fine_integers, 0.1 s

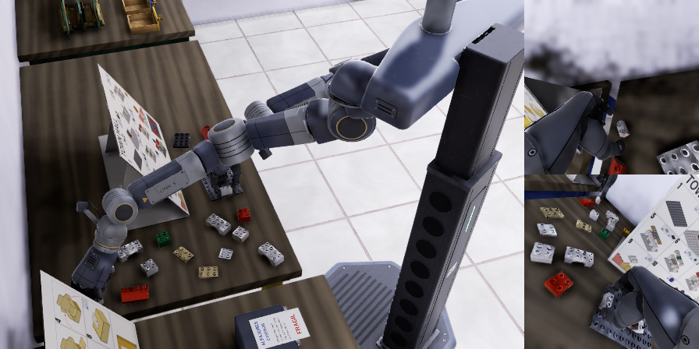R 412 287 33, -1 -1 -100, 42 91 -1, 15, tips 15 25 124, 15 66 125, 7 45 63, -10 42 56, -22 42 51. L 377 759 51, 0 0 -100, 13 -99 0, 34, tips 15 -13 124, 15 -81 125, 7 -43 74, -10 -40 66, -22 -39 59. Base. Camera -474 1129 1243, 48 -54 -69, -74 -67 1
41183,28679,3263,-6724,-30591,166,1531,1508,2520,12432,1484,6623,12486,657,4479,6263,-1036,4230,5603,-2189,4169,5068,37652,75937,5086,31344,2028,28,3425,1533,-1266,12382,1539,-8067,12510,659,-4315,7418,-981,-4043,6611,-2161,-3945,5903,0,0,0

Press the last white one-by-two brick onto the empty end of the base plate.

41147,28635,3427,-6732,-30591,150,0,1693,4208,12010,1723,5030,11994,657,4431,6287,-1057,4251,5578,-2151,4168,5061,37656,75936,5096,31344,2028,29,3472,1540,-1274,12384,1542,-8071,12508,661,-4323,7356,-983,-4047,6625,-2139,-3944,5837,4,-2,-1
